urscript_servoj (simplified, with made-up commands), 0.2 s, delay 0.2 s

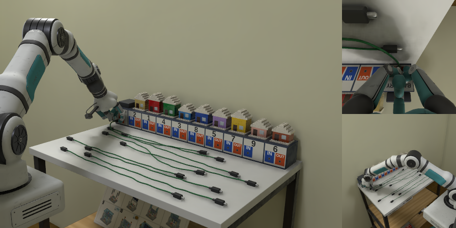R joints -31 49 70 -28 35 15, 763 348 29, 53 0 -85, 68 59 43, 21, tips 0 13 127, -13 11 111, 11 15 146, 14 -19 85, -17 -6 146. Torso joints 541. Base. Camera -357 -831 504, 76 60 -27, 62 -78 2
servoj([-0.5466, 0.8599, 1.2256, -0.4938, 0.6175, 0.2593])
rq_move(222)
set_thumb([0.000, 0.013, 0.127])
set_index([-0.013, 0.011, 0.111])
set_middle([0.011, 0.015, 0.146])
set_ring([0.014, -0.019, 0.085])
set_little([-0.017, -0.006, 0.146])
set_torso([0.541])
set_base([0.000, 0.000, 0.0000])

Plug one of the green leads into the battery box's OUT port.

servoj([-0.5538, 0.8384, 1.2679, -0.5101, 0.6040, 0.2839])
rq_move(209)
set_thumb([0.000, 0.028, 0.100])
set_index([-0.020, 0.006, 0.096])
set_ring([0.013, -0.017, 0.093])
set_base([0.000, 0.000, -0.0002])
